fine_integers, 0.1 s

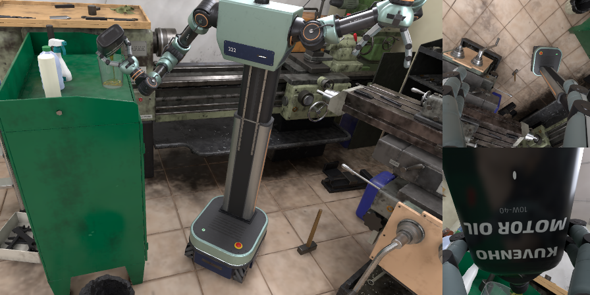R 324 -568 1323, 10 -75 65, -81 31 49, 110, tips 0 -64 145, 12 62 147, -12 63 147. L 324 497 1516, 0 0 -100, 0 -100 0, 126, tips 0 75 145, 12 -74 147, -12 -74 147. Camera 1430 471 1776, -78 -32 -54, -44 89 10
32402,-56808,132342,8363,-3172,9385,10965,0,-6424,14547,1151,6241,14684,-1151,6261,14675,32378,49688,151639,-31415,4,33,12610,0,7515,14544,1152,-7409,14653,-1151,-7409,14653

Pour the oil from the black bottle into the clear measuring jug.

31566,-57149,132995,8133,-4563,9884,9474,0,-2857,14601,1151,3373,14804,-1152,3448,14804,32365,49705,151637,-31416,4,17,12610,0,7515,14544,1151,-7409,14653,-1152,-7409,14653
